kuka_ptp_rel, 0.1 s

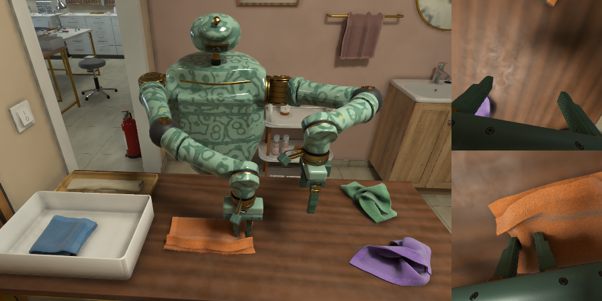R joints 92 -15 -98 49 119 -97 94, 516 110 20, -1 0 -100, 0 -100 0, 25. L joints 111 55 -98 103 133 -111 -6, 492 291 150, 0 0 -100, -100 -1 0, 100. Torso joints 295. Base. Camera 1153 99 686, -86 -5 -51, -6 100 0

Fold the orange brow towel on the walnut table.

R: PTP_REL {A1 0.12, A2 0.27, A3 0.03, A4 0.41, A5 0.07, A6 -0.06, A7 0.15}
R: GRIP(18.1)
